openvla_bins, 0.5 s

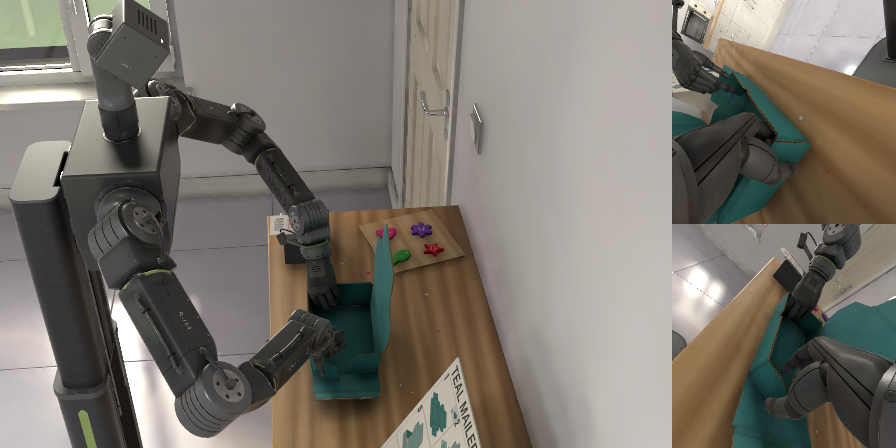R -23 279 1851, 12 80 59, 20 -60 78, 23, tips 13 15 105, 12 64 105, 5 37 62, -8 34 55, -18 33 50. L -25 171 2052, 28 63 72, 3 -76 65, 6, tips 12 -30 104, 17 -49 106, 3 -48 105, -10 -45 102, -23 -45 92. Base. Camera 1397, -2 -80 -60

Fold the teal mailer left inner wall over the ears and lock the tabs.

128 128 128 128 128 128 47 128 132 128 128 124 128 128 128 128 128 128 128 128 128 128 128 128 128 128 128 128 0 128 128 128 128 128 128 128 128 128 128 128 128 128 128 128 128 128 128
